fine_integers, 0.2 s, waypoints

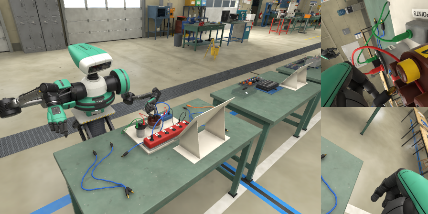R 466 -324 320, 1 1 -100, 99 -14 1, 16, tips 15 25 124, 16 68 125, 6 44 74, -10 40 66, -21 39 60. L 360 297 148, 90 -22 -38, 25 97 3, 4, tips 16 -33 124, 16 -60 125, 6 -45 63, -10 -43 56, -22 -42 50. Base. Camera 1362 -487 917, -67 57 -48, 63 77 4
46565,-32370,32014,-23679,-20621,-215,1555,1488,2533,12416,1553,6799,12538,612,4376,7439,-1030,4027,6595,-2144,3889,5959,35998,29739,14771,2615,19473,-1389,415,1611,-3333,12431,1574,-5951,12537,615,-4544,6286,-1032,-4299,5575,-2192,-4173,5046,0,0,0

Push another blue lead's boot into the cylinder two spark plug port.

46574,-32367,32011,-23678,-20621,-215,1511,1485,2567,12399,1538,6823,12536,607,4367,7439,-1036,4024,6604,-2114,3893,5965,36003,29733,14381,2603,19478,-1384,0,1635,-4229,12130,1711,-5091,12281,610,-4550,6286,-1052,-4326,5563,-2151,-4172,5038,11,0,0
